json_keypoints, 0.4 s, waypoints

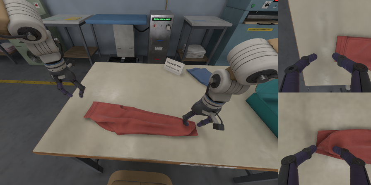R 349 -218 36, 0 2 -100, 0 100 2, 36, tips 0 -27 146, 0 26 146. L 434 325 95, 0 0 -100, 0 -100 0, 34, tips 0 26 146, 0 -25 147. Base. Camera 116 5 454, 70 4 -71, 6 -100 0
{"right": {"points": [348.8, -220.5, 156.0, 348.5, -245.6, 35.3, 348.7, -189.4, 36.7], "thumb": [0.0, -26.7, 146.0], "index": [0.0, 26.2, 146.5]}, "left": {"points": [434.8, 324.9, 215.5, 434.6, 297.5, 95.5, 434.3, 351.9, 95.4], "thumb": [0.0, 25.9, 145.9], "index": [0.0, -25.1, 146.6]}, "base": [0.0, 0.0, 0.000]}

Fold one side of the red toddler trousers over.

{"right": {"points": [348.8, -221.0, 139.5, 349.3, -244.3, 18.4, 349.4, -188.0, 20.7], "thumb": [0.0, -26.8, 146.0], "index": [0.0, 26.2, 146.4]}, "left": {"points": [434.7, 325.0, 215.5, 434.5, 297.5, 95.6, 434.2, 352.0, 95.4], "thumb": [0.0, 25.9, 145.8], "index": [0.0, -25.2, 146.5]}, "base": [0.2, 0.0, 0.000]}
